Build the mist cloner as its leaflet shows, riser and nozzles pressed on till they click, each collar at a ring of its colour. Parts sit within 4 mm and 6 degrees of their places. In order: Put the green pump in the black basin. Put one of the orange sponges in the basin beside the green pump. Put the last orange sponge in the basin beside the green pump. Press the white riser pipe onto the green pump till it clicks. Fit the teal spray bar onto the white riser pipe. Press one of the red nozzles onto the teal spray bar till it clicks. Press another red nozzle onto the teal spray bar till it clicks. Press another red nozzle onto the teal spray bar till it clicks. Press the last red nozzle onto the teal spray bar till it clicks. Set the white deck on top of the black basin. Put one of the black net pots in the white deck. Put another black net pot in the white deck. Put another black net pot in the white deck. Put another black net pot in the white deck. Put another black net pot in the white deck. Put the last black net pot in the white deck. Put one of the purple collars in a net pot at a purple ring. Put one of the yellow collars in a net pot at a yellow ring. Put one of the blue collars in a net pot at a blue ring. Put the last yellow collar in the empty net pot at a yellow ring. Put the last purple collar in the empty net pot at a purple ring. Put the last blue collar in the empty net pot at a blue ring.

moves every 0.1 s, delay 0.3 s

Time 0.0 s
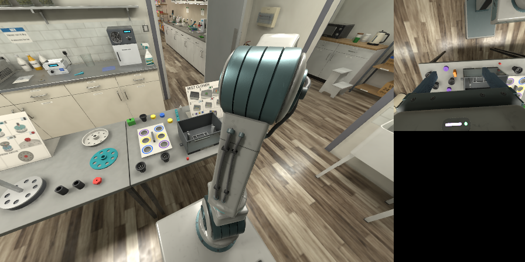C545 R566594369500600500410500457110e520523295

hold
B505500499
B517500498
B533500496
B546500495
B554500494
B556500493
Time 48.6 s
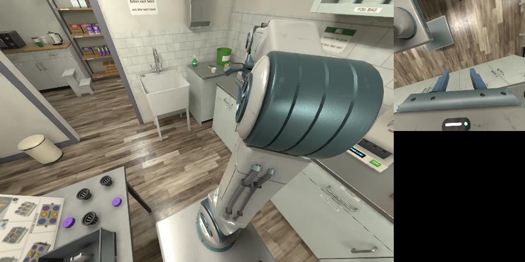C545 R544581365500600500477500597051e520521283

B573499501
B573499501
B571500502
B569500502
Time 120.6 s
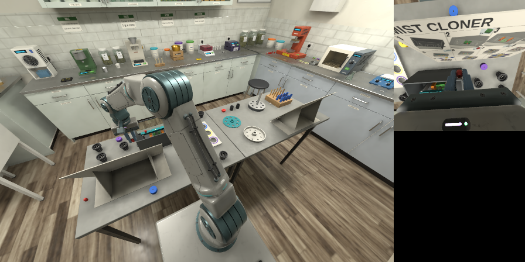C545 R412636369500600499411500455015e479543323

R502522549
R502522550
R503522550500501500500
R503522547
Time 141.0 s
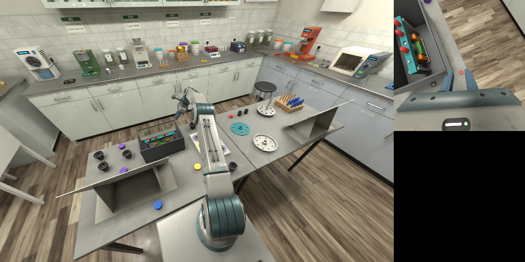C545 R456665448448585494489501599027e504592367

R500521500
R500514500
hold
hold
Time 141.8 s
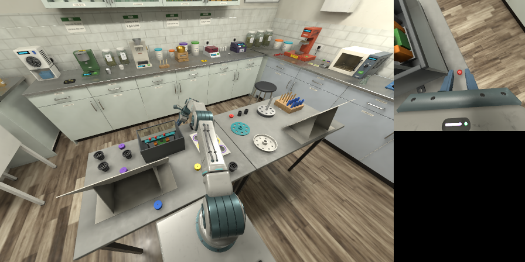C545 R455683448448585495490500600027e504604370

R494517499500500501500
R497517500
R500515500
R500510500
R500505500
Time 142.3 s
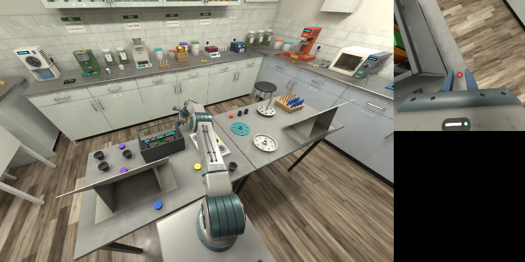C545 R453688447447585494490501600027e503609370

hold
hold
R500500500500500500480
hold
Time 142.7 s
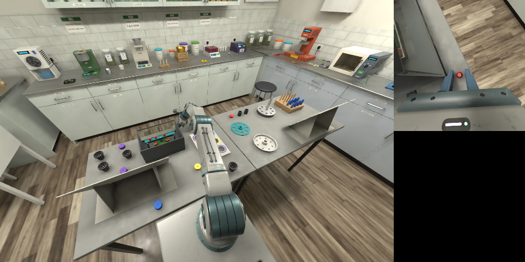C545 R453692447447585495490500600027e503611370

hold
hold
hold
hold
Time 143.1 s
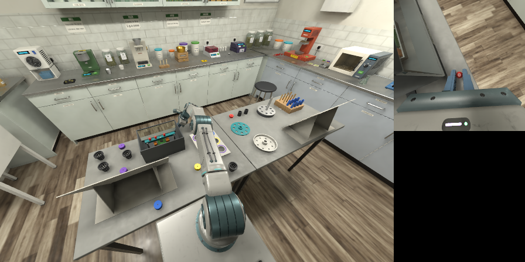C545 R453692447447585495490500600015e503611370

R500493500
R500484500
R500471500
R501462500
R500453500
R500449499
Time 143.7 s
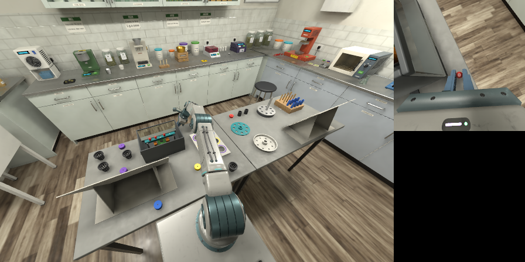C545 R453686447447585495491500600015e503606370

R500448499500499500500
R500448497500497500500
R498450489499494500500
R497455480499492500500
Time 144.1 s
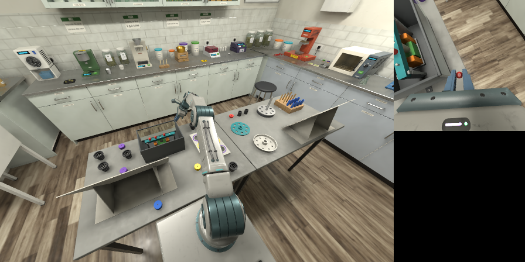C545 R453667447447585495490500600015e504596368

R495471466500490500500
R494489454500489500500e509453480
R493506449500489500500
R493515451499489500500
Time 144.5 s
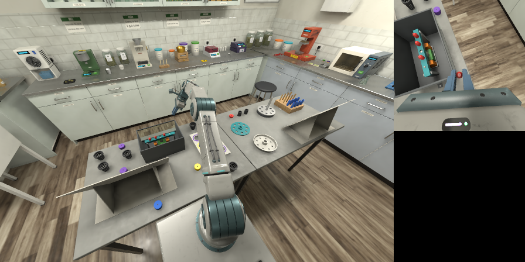C545 R452647439448585489480500598015e504578362

R494520456499490500500
R495521462500491500500
R497520471500494500500
R498519479500496500500
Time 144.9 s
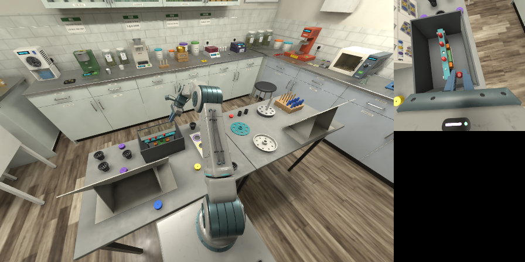C545 R449651421450584482466500594015e507566357

R498516489500497500500
R499512495
R500506499
R500502500
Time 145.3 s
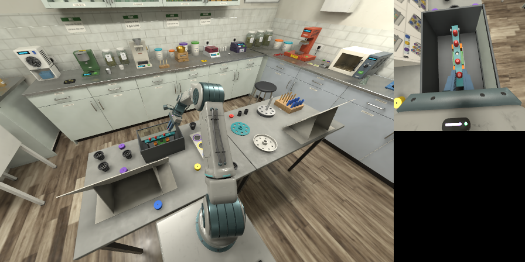C545 R448659409451584478459500591015e507563354

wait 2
R500501500
R499503500
R499505501
R499506501
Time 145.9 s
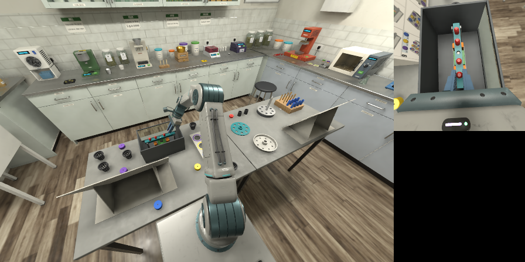C545 R448662409451585478458500591015e507564355

R500506500
R500506500
R500506500
R500506500
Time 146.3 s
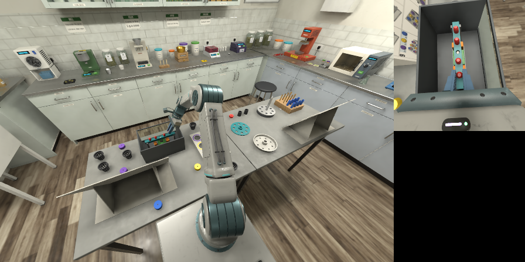C545 R448664409451584477458500591015e507565356

R500507500
R500508500
R500508500
hold
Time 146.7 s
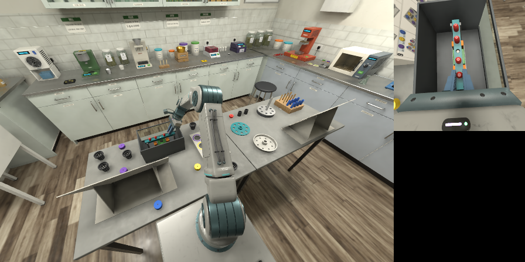C545 R447666409451584478458500591015e507566357

hold
R500503500
R500501500500500500514
R500500500500500500510
hold
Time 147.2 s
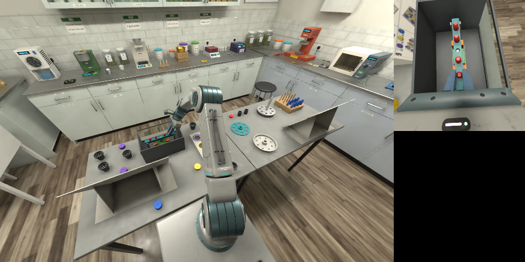C545 R447667409451584478458500591015e507567357

hold
R500498500
R500492500
R502483500500499500510
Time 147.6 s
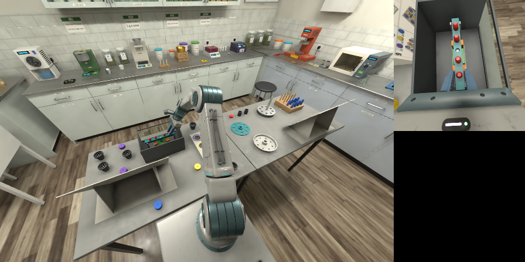C545 R448667409451584478458500591025e507567357

R508472499501493498500
R517466499503486495500
R533472497504480493500
R549484496505475493500
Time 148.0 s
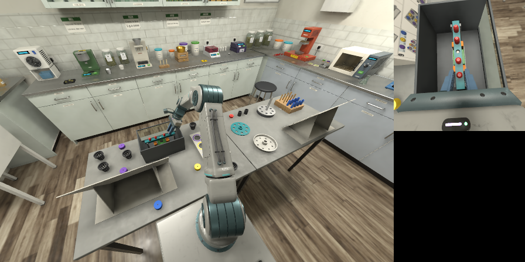C545 R448662409452584477456500590035e507563355

R558497497506471492500
R559506498508468492500e514496498
R556512498509467493500
R555515498510467494500
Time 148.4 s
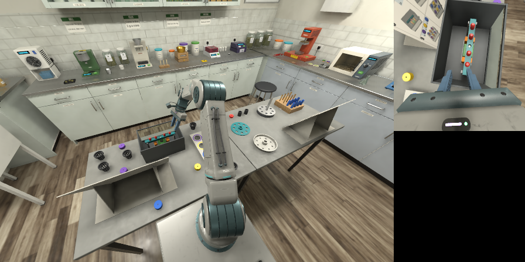C545 R464652408468590471431499572035e510558351

R554516499511467495500
R552517500511467497500
R552519501511468498500
R551522500511469499500
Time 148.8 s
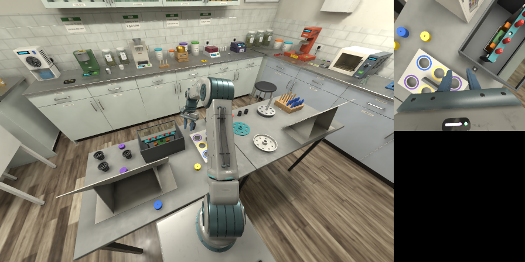C545 R488657407491596474405499532035e516555349

R546523500510472501500
R539525500509476501500
R528526501507481501500
R518524500505486501500
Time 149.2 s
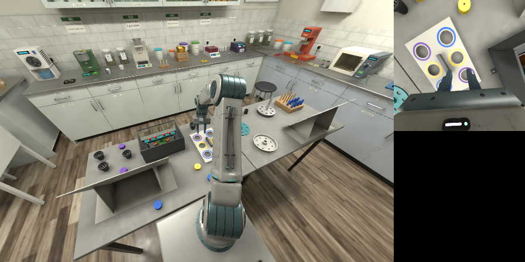C545 R507664407501599487400500491035e523553347

R510519500503491501500
R505514500502495501500
R501508500
hold
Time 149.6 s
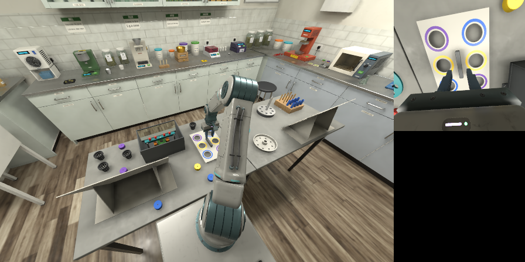C545 R520676407501600498408500461035e533555347

R500500500500500500500
hold
R499501500
R496506499
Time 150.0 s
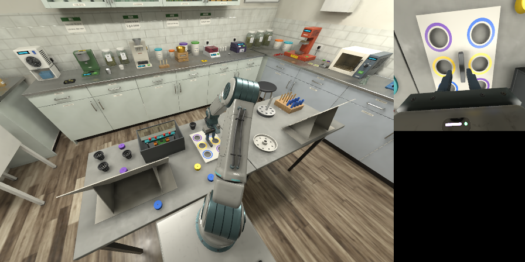C545 R521679407500600500409500458035e533556348

R494513497
R495519497
R498520499
R500516500e503511508
R500511500
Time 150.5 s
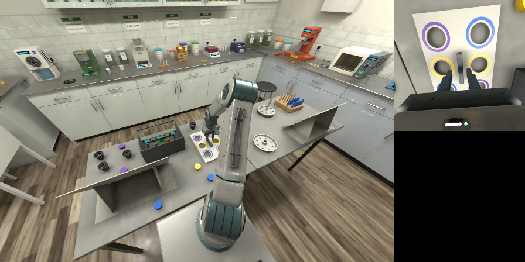C545 R519683407500600500409500458035e532559350

R500506500
hold
hold
R500499500500500500472
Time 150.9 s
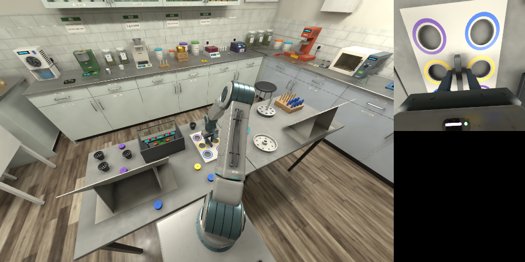C545 R519689407500600500409500458035e533562353

hold
hold
hold
hold
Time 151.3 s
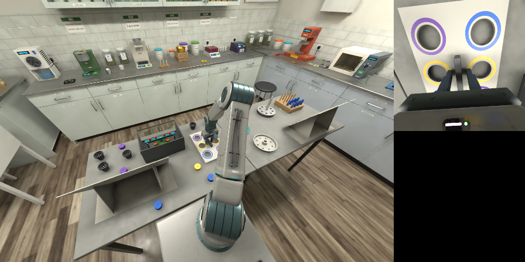C545 R519689407500600500409500458029e533562353

hold
R500492500
R500482500
R500468500
R500457500
R500449500
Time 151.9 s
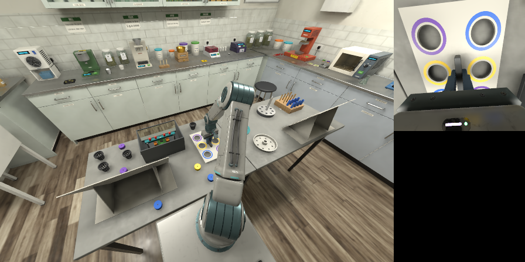C545 R519688406500600499409500458014e533561352

R499446500
R497446500500497500500
R491448500500493500500
R476459499500487500500
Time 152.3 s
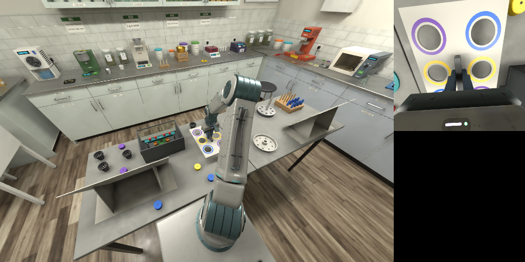C545 R519672407500600500409500458014e533552345

R460472498500481500500
R450484498500476500500
R447490498500473500500e487502505
R446495497500472500500e488506508
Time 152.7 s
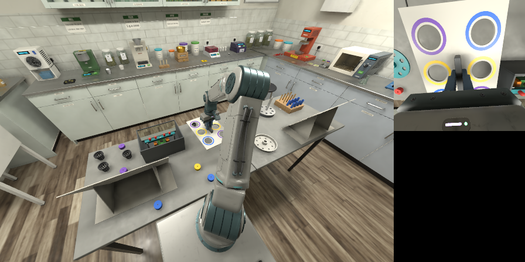C545 R512650406500600500416500445014e529542335

R446497497500471500500e486507510
R445498497500469501500
R445498498500468501500
R446499498500469501500
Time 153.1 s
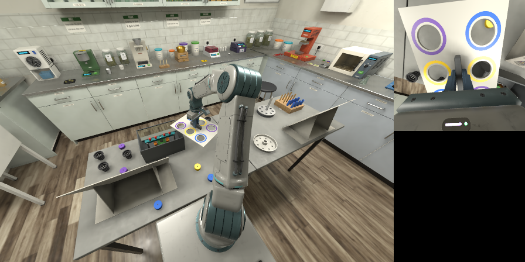C545 R489646405500600500444500417014e523544338

R446499497501470500500
R446499497501471500500
R446498497500472500500
R449500498500475501500
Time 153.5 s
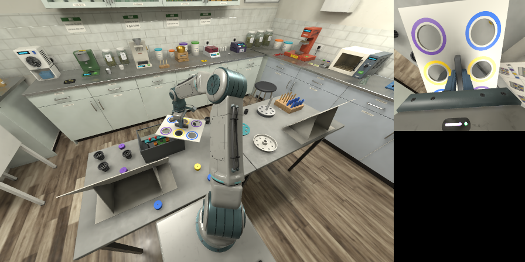C545 R469646404500600499483499402014e518548342

R454503498500480501500
R463506497500485501500
R472509498500489500500
R484511499500493500500
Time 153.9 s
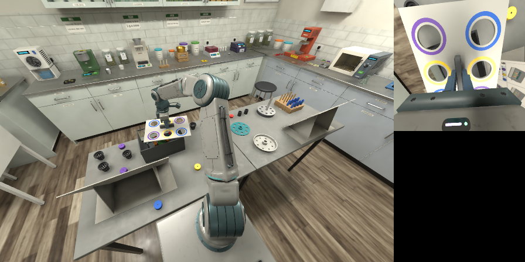C545 R447646403500600500524500403014e507554348

R493510499500496500500
R499506500
hold
hold
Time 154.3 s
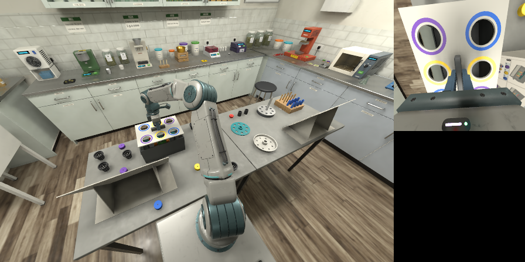C545 R434650402500600499541500409014e499561352

hold
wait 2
R500501500
R500503499
R500505499500499500500
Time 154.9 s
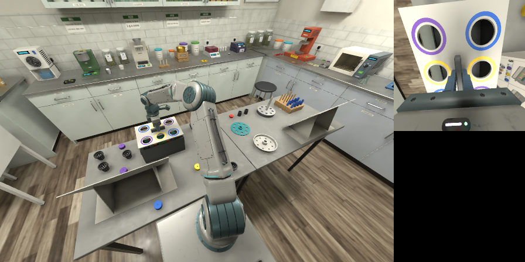C545 R434651402500600500542500409014e499561352

R500505499
R500505500
R500505500
R501505500
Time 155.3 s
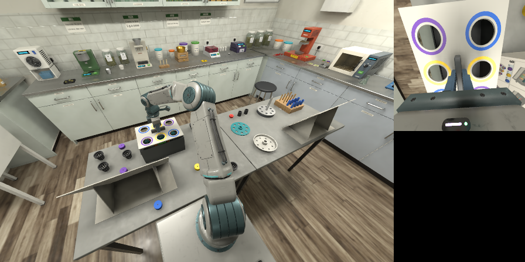C545 R434654402500600500543500410014e499562352

R501505499
R500505499
R500504500e502504503
hold
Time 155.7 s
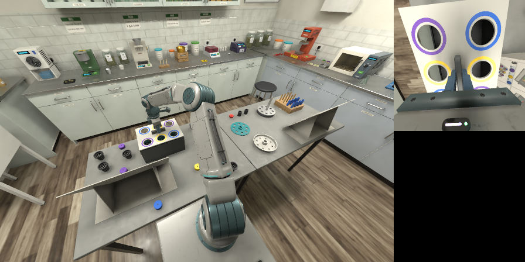C545 R434656402500600500543500410014e499563353

hold
hold
R500500500500500500514
R500500500500500500509
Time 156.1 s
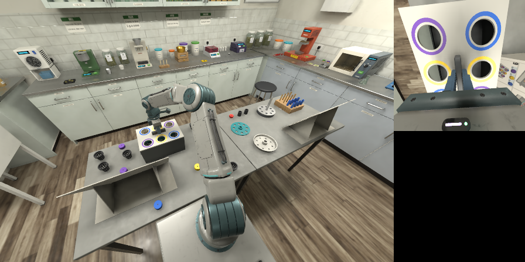C545 R434657402500600500543500410014e499564354

hold
hold
hold
R500494499
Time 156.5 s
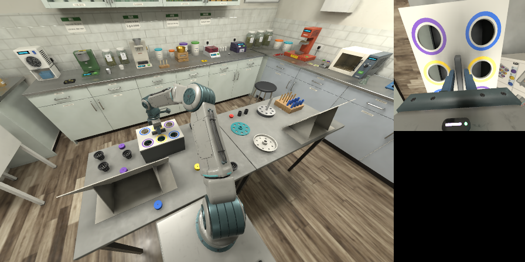C545 R434657402500600500543500410023e499564354

R500485499
R494474497
R485468493500500500540
R470477486500500500540
R457492481500500500540
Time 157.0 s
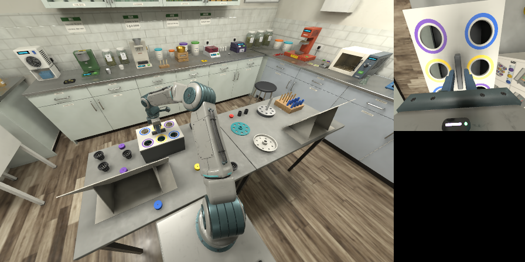C545 R434653402500600500543500410023e499563353

R450507478500500500513
R449513478
R451517478
R452519478
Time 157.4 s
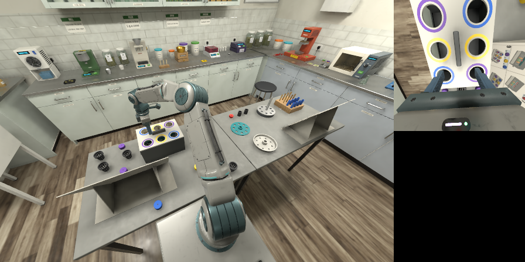C545 R419646396500600500543500410076e492561350

R454524479e465526497
R456528480e466530497
R462532483
R469534486
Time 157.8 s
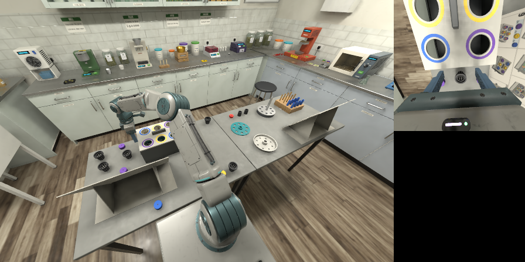C545 R396655385500600500543500410076e472572348

R479534490
R487531494
R494523497
R497516499
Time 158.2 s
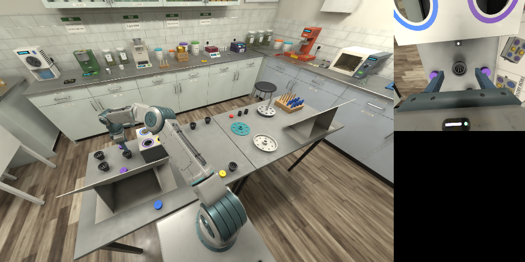C545 R383669379500600500543500410076e460584346

R499509500
R500503500500499500500
hold
hold
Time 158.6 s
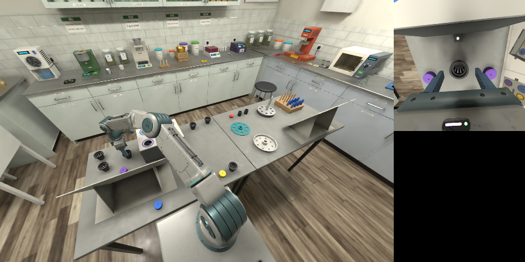C545 R381677378500600500543500409076e458589346

R499504500
R497509499
R497513498
R498513499
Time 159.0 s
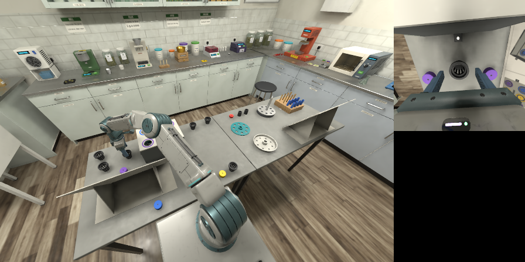C545 R381677378500600500543500410076e458589346

R499510500
R499507500
hold
R500501500
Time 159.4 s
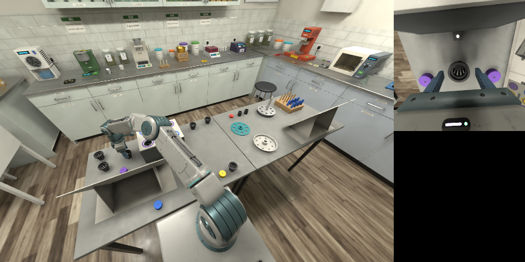C545 R380682378500600500543500410076e456592346

R501500500500500500472
hold
hold
hold
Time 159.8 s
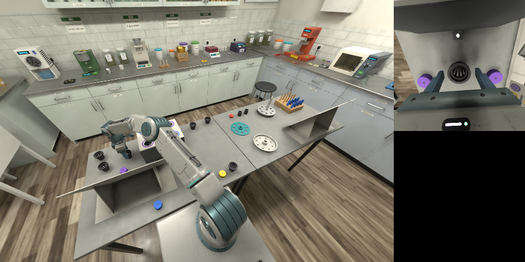C545 R380684378500600500543500410070e456594346

hold
R500500500500500500493
R500500500500500500504
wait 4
R500492500
R500482500
R501469500
R501460500
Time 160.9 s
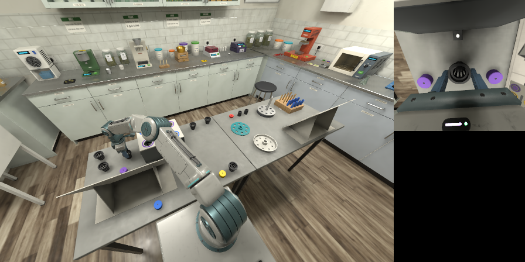C545 R380683378500600500543500410054e456594346

R504452500
R509448500
R517449501e522468500
R526453502
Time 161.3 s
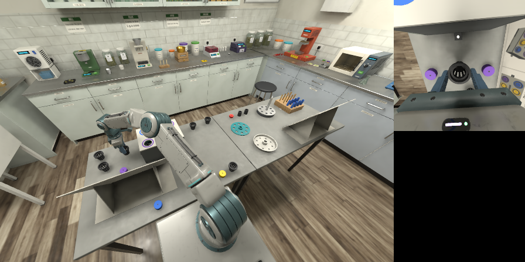C545 R380667378500600500543500410054e458584344

R535460503
R541466503
R547474503500501500500
R550481503
